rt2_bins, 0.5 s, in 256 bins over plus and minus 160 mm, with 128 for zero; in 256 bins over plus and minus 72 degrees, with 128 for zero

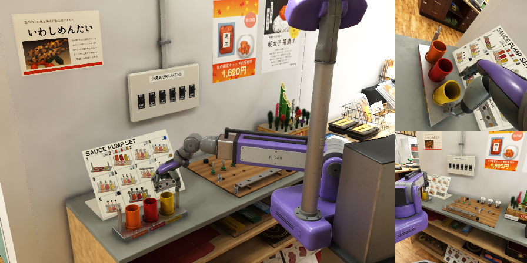R 416 518 135, 0 -1 -100, 51 86 0, 69, tips 15 5 121, 24 90 123, 7 90 123, -9 31 78, -18 31 69. Base. Camera -939 933 925, 86 -35 -36, -38 -92 0

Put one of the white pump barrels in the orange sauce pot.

0 170 70 167 128 128 125 64 128 128 128 128 128 128 128 128 128 128 128 128 128 129 130 128 128 128
